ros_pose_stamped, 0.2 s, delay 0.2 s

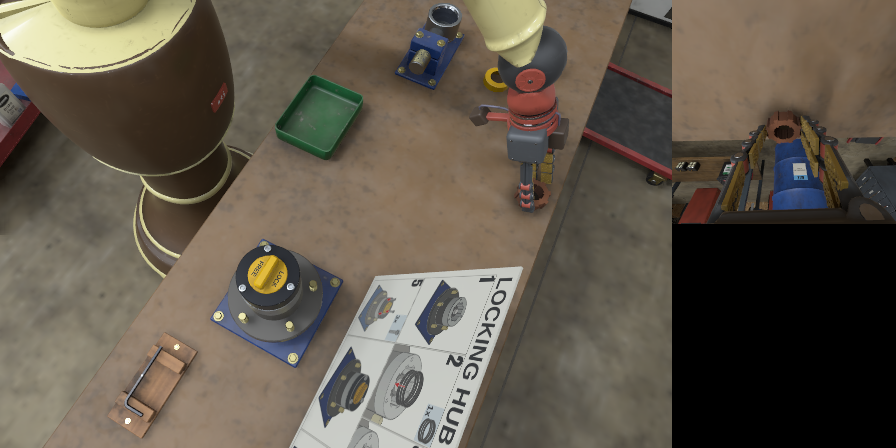R 833 -10 34, 40 -4 -92, 11 99 0, 55. Camera 629 -487 726, -13 38 -91, 94 35 1
pose: {position: {x: 0.8327, y: -0.0103, z: 0.0335}, orientation: {x: 0.053, y: 0.977, z: -0.012, w: 0.205}}
gripper: {position: 0.0550}

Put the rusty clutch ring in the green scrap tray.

pose: {position: {x: 0.7983, y: -0.0071, z: 0.0807}, orientation: {x: 0.044, y: 0.978, z: -0.010, w: 0.205}}
gripper: {position: 0.0458}
